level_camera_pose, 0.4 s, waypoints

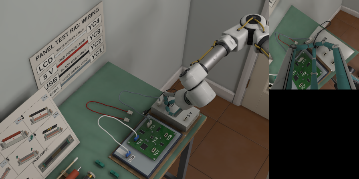R 144 1349 1016, -34 82 46, 78 52 -34, 8, tips 0 -5 199, 11 5 200, -13 7 200. Base. Camera 1437, 0 78 63, 100 0 0
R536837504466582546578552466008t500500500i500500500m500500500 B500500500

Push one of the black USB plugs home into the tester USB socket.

R536837504486582555576545453000i495498498m504499499
